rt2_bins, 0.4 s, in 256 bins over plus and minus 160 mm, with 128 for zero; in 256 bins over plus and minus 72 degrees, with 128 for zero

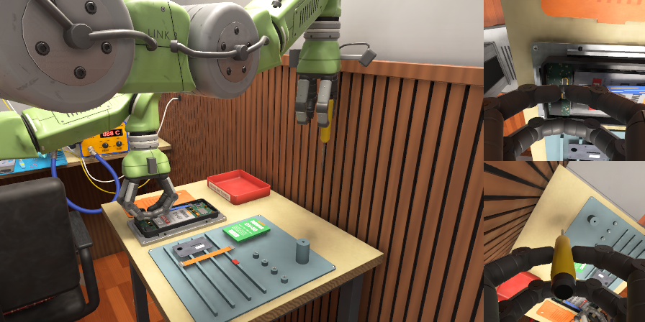R 627 -86 1061, 0 0 -100, -89 -46 0, 11, tips 19 -14 130, 18 13 131, -18 6 130, -18 -6 130. L 401 158 853, -8 -15 -99, 99 -14 -6, 2, tips 19 8 131, 18 -11 131, -18 -5 131, -18 5 130. Base. Camera 116 -478 1218, 61 72 -34, 76 -65 0

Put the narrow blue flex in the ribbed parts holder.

0 128 128 128 128 128 128 255 128 128 128 128 128 128 128 128 128 128 128 128 127 125 131 128 126 128 255 128 128 128 128 128 128 128 128 128 128 128 128 128 128 128
